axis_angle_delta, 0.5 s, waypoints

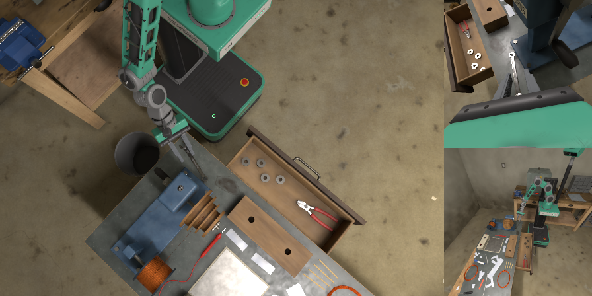R 304 -413 188, 60 -19 -78, -26 -97 4, 32. Camera 520 -470 1265, -13 14 -98, 75 66 0

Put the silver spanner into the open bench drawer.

position: 0.5 1.2 -1.2; rotation: 0.81 -0.15 -0.57 2.2
